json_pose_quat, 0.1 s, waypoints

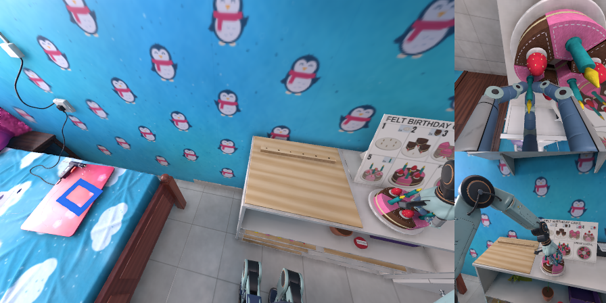R 360 -397 92, 4 -45 -89, 93 -31 20, 8, tips 0 -13 146, 10 6 146, -11 5 145. Base. Camera 58 226 615, 63 14 -77, 21 -98 0
{"arm": {"position": [0.360, -0.397, 0.092], "rotation": [0.205, 0.800, 0.553, -0.115], "gripper": 0.008, "thumb": [0.000, -0.013, 0.146], "index": [0.010, 0.006, 0.146], "middle": [-0.011, 0.005, 0.145]}, "base": [0.000, 0.000, 0.000]}

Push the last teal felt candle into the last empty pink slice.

{"arm": {"position": [0.360, -0.397, 0.086], "gripper": 0.000, "thumb": [0.000, -0.006, 0.142], "index": [0.001, -0.001, 0.140], "middle": [-0.003, 0.002, 0.142]}}
